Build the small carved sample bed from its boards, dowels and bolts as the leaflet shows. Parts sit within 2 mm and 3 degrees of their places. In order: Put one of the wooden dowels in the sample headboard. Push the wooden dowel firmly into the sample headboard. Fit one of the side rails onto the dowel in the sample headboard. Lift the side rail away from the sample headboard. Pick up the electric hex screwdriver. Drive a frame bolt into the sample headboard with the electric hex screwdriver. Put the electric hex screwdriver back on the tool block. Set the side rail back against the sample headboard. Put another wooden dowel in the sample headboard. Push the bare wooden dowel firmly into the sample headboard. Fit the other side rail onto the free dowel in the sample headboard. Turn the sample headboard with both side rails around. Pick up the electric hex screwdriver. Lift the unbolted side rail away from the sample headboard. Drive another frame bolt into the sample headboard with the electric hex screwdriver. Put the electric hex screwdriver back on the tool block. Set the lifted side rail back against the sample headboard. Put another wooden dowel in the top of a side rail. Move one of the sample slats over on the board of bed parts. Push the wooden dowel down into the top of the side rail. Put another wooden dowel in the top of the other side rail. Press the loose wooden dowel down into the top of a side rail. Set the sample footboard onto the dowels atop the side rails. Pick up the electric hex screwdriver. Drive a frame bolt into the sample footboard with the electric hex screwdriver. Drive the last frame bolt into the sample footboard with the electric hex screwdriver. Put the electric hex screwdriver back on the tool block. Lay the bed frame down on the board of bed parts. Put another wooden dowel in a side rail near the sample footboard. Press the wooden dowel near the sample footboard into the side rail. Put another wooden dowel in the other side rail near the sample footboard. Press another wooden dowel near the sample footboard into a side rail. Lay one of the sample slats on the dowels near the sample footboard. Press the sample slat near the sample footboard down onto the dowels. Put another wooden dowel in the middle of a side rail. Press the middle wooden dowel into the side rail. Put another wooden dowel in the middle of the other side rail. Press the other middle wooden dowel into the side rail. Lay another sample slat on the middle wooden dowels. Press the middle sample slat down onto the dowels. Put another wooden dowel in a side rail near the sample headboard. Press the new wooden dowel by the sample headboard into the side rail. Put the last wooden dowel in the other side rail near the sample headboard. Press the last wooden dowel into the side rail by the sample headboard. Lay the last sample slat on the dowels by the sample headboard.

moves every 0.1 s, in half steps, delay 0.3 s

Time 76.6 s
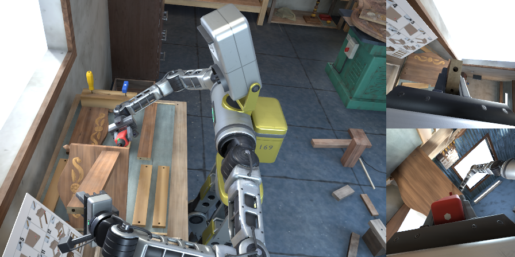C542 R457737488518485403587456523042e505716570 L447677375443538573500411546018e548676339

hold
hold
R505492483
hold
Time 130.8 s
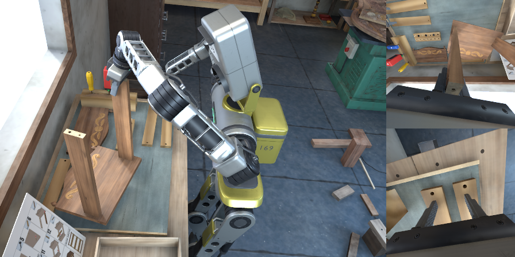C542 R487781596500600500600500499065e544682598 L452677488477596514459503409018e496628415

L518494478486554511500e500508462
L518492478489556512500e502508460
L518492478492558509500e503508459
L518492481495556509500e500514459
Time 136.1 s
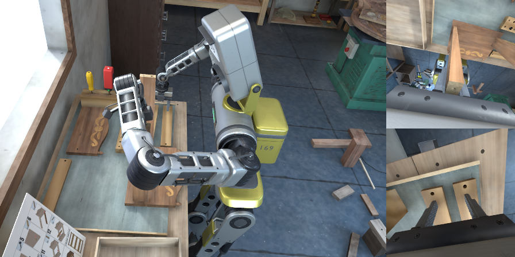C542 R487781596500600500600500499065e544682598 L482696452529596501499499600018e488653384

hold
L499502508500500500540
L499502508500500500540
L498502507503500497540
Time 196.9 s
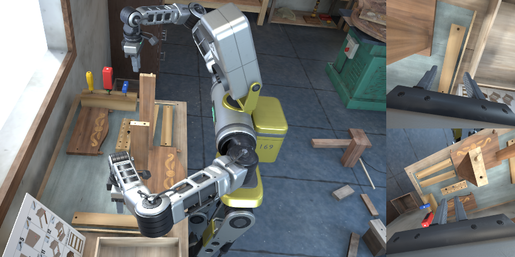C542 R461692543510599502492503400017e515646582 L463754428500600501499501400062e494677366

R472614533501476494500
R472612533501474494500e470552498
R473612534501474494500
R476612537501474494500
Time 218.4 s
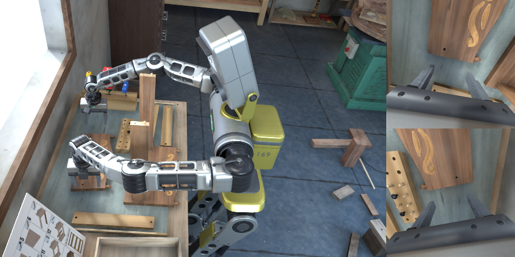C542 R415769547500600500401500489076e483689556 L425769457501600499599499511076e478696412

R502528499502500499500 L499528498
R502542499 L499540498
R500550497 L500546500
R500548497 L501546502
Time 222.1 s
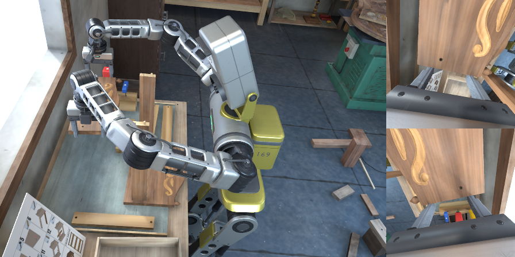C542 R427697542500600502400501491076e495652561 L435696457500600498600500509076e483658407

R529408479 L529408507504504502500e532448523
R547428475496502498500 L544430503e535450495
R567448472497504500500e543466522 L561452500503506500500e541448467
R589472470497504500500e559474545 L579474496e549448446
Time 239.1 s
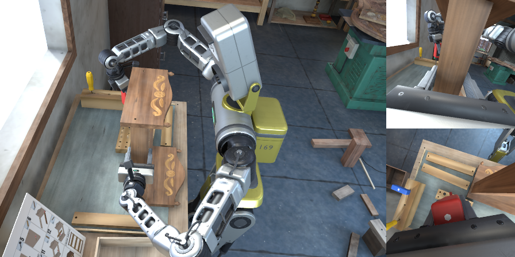C542 R455718549532592524566497425042e498658574 L476713456500500600600500500060e517687348

R501396566496414485500e543452512
R501394553493414485500e544462513
R503390533492414486500e544460511
R507386512488412489500e547454504
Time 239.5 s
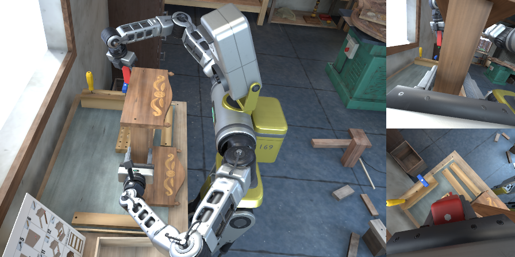C542 R455699563524590536594487468042e506648577 L476713456500500600600500500060e517687348

R511384491485410491500e547452498
R511384478484410493500e545452492
R513386469485412494500e537454486
R515392458486414496500e532456482
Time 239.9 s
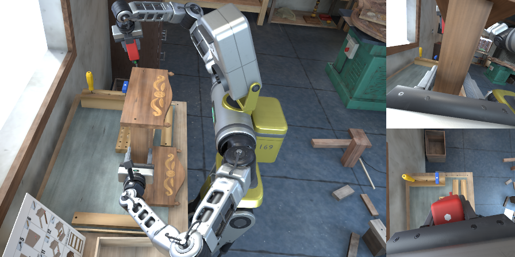C542 R456674569506592540592479534042e517639579 L476713456500500600600500500060e517687348

R516402441486418498500e523464481
R520412423487420503500e517470479
R521420408488422507500e511476478
R522424403488426510500e504478479
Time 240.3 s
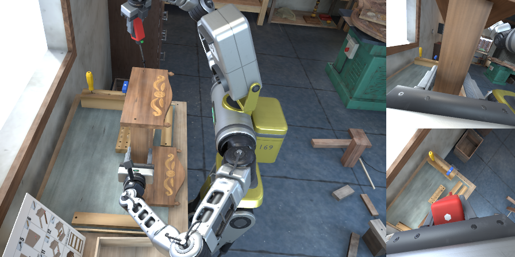C542 R459649560487596526549484585042e524629575 L476713456500500600600500500060e517687348

R522428400486428511500e492482478
R524434402488430510500
R520454417489440509500
R517476435492454506500
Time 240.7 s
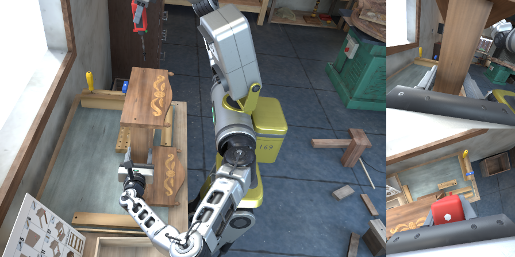C542 R464632540472596504494494600042e525624570 L476713456500500600600500500060e517687348

R511498463495472504500
R506512482496486501500
hold
R500502500
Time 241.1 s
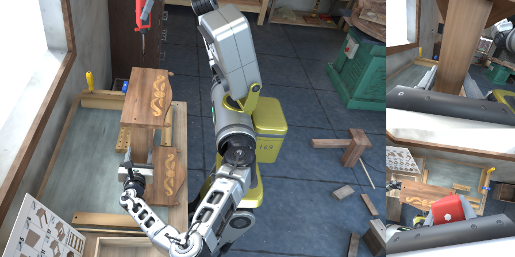C542 R469623523469594484454500589042e522623568 L476713456500500600600500500060e517687348

hold
hold
R500506500
R500512500
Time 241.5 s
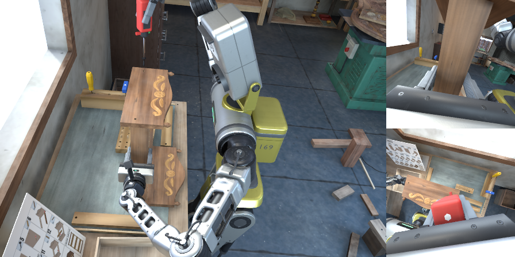C542 R469625522469593481450501587042e522625569 L476713456500500600600500500060e517687348

R500518500
R500520500
R500516500
R500512500e508502507
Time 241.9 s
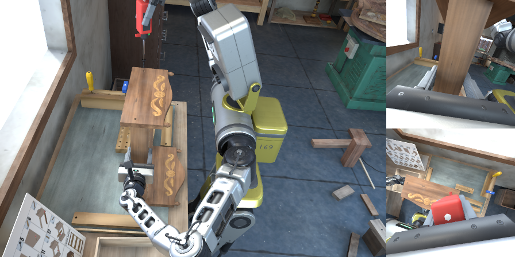C542 R469628522469593482451501587042e522626570 L476713456500500600600500500060e517687348

R500508500
R501508502
R498510501
R498512501
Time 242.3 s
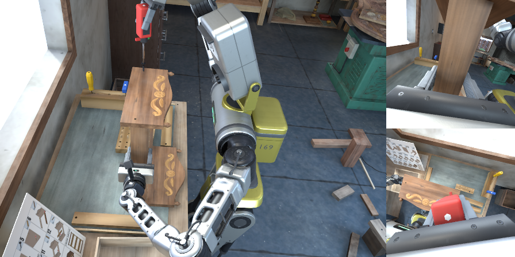C542 R469631522469593481451501587042e523627572 L476713456500500600600500500060e517687348

hold
hold
hold
hold
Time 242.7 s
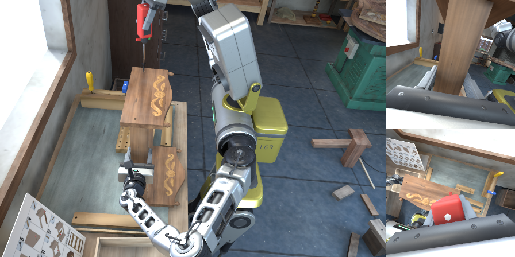C542 R470631522469593481451501587042e523627572 L476713456500500600600500500060e517687348

R496512501
hold
hold
hold
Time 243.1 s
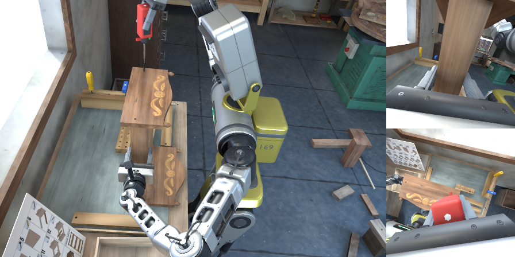C542 R469631522469593481451501587042e523627572 L476713456500501600600500500060e517687348

hold
hold
R496512501502500499500
hold
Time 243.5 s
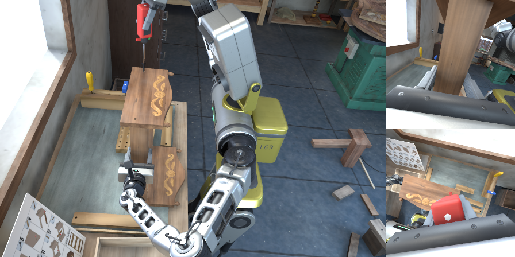C542 R469631522469593481451501587042e523627572 L476713456500501600600500500060e517687348

R496510501
R496500501
R497488500
R498474501
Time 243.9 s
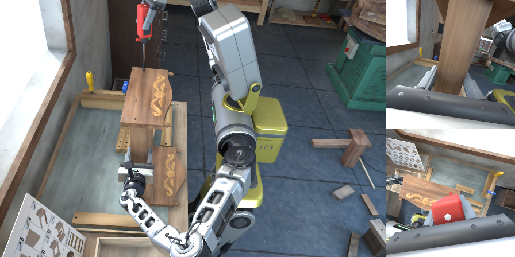C542 R469631522469593481450501587042e523627572 L476713456500500600600500500060e517687348

R502466499
R502478499
hold
hold
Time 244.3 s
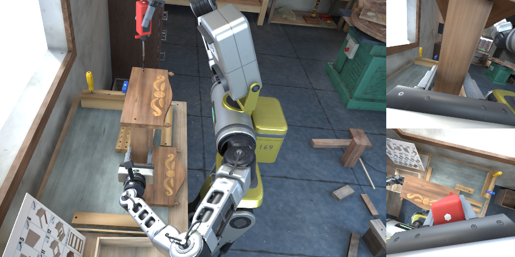C542 R469626522469593482451501587042e522625569 L476713456500500600600500500060e517687348

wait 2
R502504499
R502512499
R501516502
R501518502
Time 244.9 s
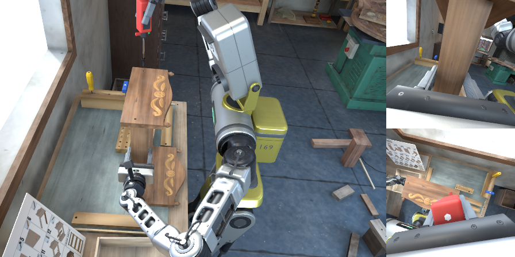C542 R469626522469593482451501587042e522625569 L476713456500501600600500500060e517687348

R500516500
R502512499
R502508499
R500506500
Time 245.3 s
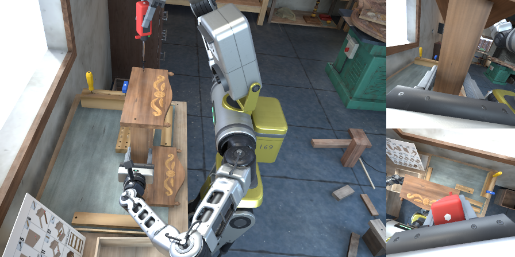C542 R469630522469593482451501587042e522627572 L476713456500501600600500500060e517687348

R500504500
R500504500
hold
hold
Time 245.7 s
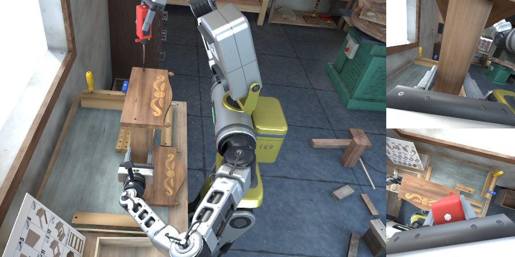C542 R469632522469593482451501587042e522628573 L476713456500501600600500500060e517687348

hold
R503500500
R503506500
R500510500
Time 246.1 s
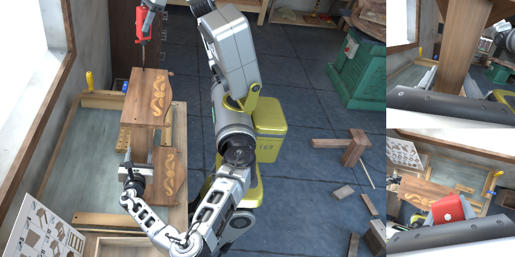C542 R469633522469593482451501587042e522628573 L476713456500501600600500500060e517687348

R500512500
R500512500
R500512500
R500512500
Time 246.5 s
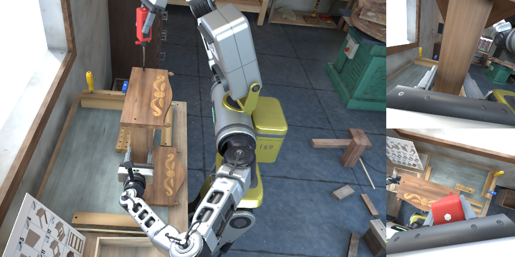C542 R469635522469593482451501587042e522629574 L476713456500501600600500500060e517687348

R498516501
R498518501
R496520501
R496520501
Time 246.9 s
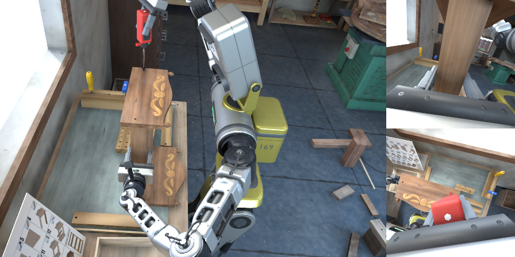C542 R470636522468593481450500587042e523630575 L476713456500501600600500500060e517687348

hold
R496520501
hold
R496522501
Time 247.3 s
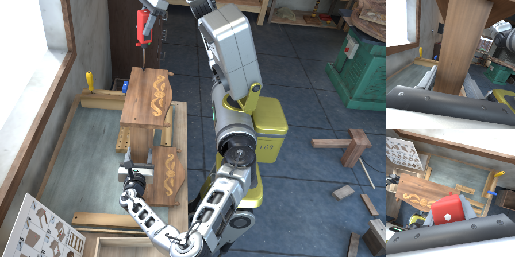C542 R470636522468593481450500587042e523630575 L476713456500500600600500500060e517687348

hold
R494520499
hold
hold
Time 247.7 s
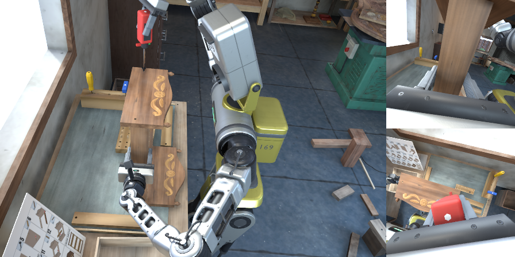C542 R470636522468593481450500587042e523630576 L476713456500500600600500500060e517687348

R496520501
R496520501
hold
R494520499
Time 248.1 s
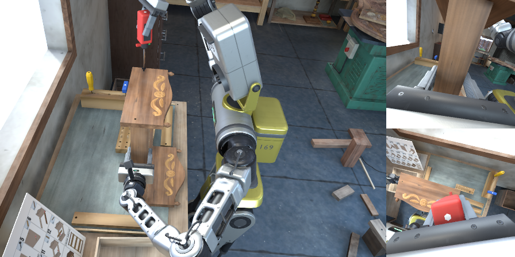C542 R470636522468593482450500587042e523630575 L476713456500500600600500500060e517687348

R494522499
hold
hold
hold
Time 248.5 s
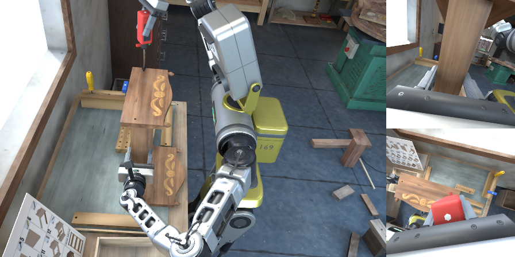C542 R470637522468593482450500587042e523631576 L476713456500500600600500500060e517687348

hold
R496520501
R496520501
R496522501
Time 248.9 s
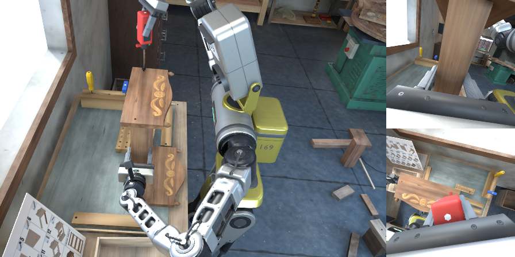C542 R470637522468593482450500587042e523631576 L476713456500501600600500500060e517687348

hold
hold
hold
hold
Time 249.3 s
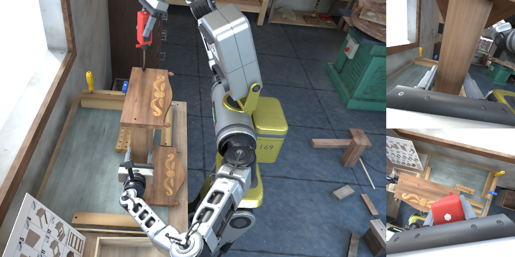C542 R470637522468593481450500587042e523631576 L476713456500501600600500500060e517687348

hold
R494522499
hold
hold
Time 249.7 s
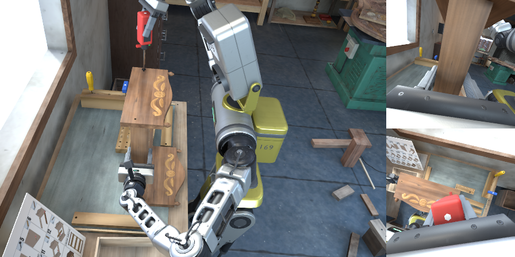C542 R470637522468593481450500587042e523631576 L476713456500501600600500500060e517687348

hold
hold
R496522501
hold
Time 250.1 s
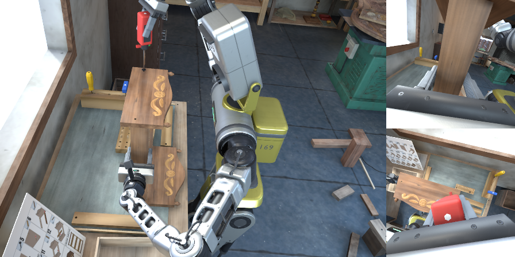C542 R470638522468593482450500587042e523631576 L476713456500501600600500500060e517687348

hold
hold
hold
R494522499
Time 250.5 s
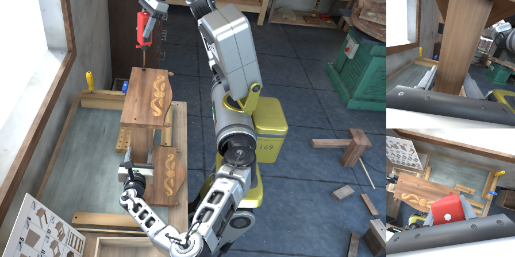C542 R470638522468593481450500587042e523631576 L476713456500501600600500500060e517687348

hold
hold
hold
R496522501
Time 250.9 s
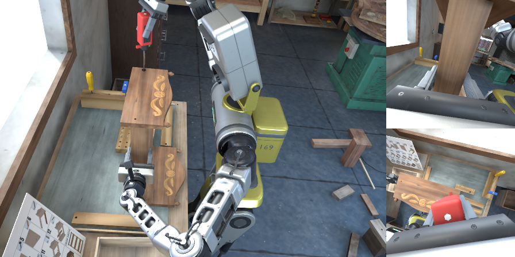C542 R470638522468593481450500587042e523631576 L476713456500501600600500500060e517687348

hold
hold
R494522499
hold
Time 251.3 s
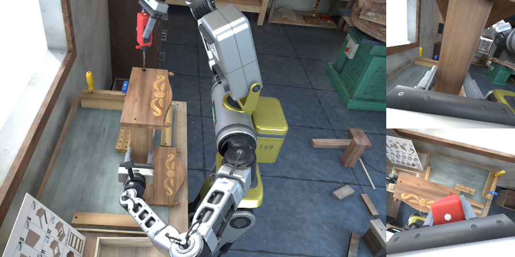C542 R470638522468593481450500587042e523632577 L476713456500501600600500500060e517687348

hold
hold
R496522501
hold
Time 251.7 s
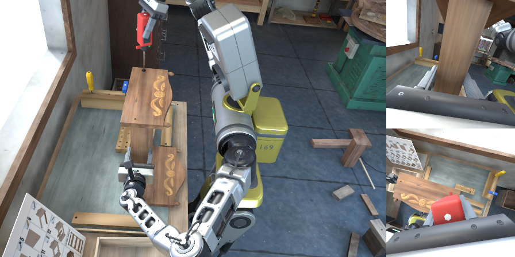C542 R470639522468593481450500587042e523632577 L476713456500501600600500500060e517687348

R496522501
R494522499
hold
hold
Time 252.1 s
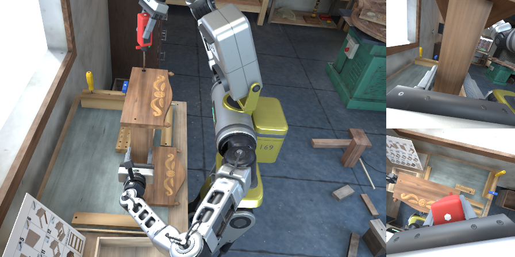C542 R470639522468593481450500587042e523632577 L476713456500501600600500500060e517687348

R494522502
hold
hold
hold
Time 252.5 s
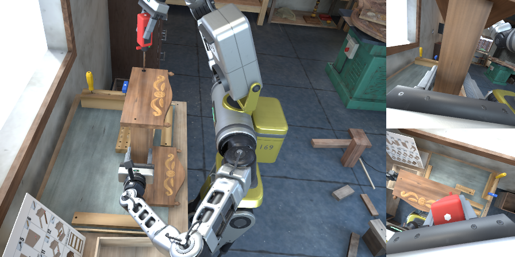C542 R470639522469593480446500584042e523632577 L476713456500501600600500500060e517687348

R494520502500508497500
R494518502500504497500
R495514504500502497500
R495508504502498499500
R497496503500496500500
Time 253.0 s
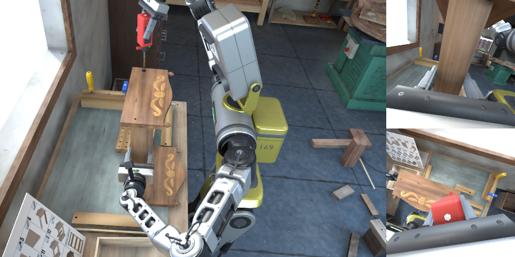C542 R470639522469593480446500584042e523632577 L476713456500501600600500500060e517687348

R500482503501496502500
R501462502
R500452500
R499456498
